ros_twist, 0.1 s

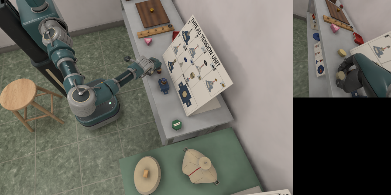R 442 -339 816, 0 0 -100, 80 61 0, 20, tips 15 28 124, 24 62 126, 6 63 126, -11 43 56, -22 41 51. Base. Camera 190 -891 1690, 16 42 -89, 90 -44 -5

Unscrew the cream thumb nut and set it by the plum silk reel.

twist: {linear: {x: -0.002, y: -0.002, z: 0.064}, angular: {x: 0.00, y: 0.00, z: 0.00}}
gripper: {position: 0.029}
thumb: {thumb_x: 0.000, thumb_y: -0.032, thumb_z: 0.000}
index: {index_x: 0.006, index_y: 0.072, index_z: 0.001}
middle: {middle_x: 0.000, middle_y: 0.062, middle_z: 0.001}
ring: {ring_x: -0.002, ring_y: -0.005, ring_z: 0.010}
little: {little_x: -0.005, little_y: -0.010, little_z: 0.010}
cmd_vel: {linear: {x: 0.000, y: 0.000}, angular: {z: 0.00}}
